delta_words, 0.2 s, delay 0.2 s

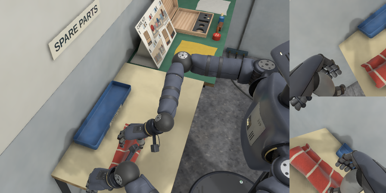R -56 931 586, -13 99 5, -98 -14 14, 55, tips 15 12 125, 21 82 126, 4 82 126, -13 83 122, -28 84 109. L -142 882 391, 0 100 0, 94 0 -35, 26, tips 15 -26 124, 21 -67 126, 4 -67 125, -12 -68 122, -28 -70 109. Base. Camera 1015, 0 73 69, 100 0 0

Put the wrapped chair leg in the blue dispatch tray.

R right 2 down 26 near 1 cw 3 open 1t500500500i500500500m500500500r500500500l500500500 L right 0 open 1t500501500i500500500m500501500r500500500l500500500 B500500500
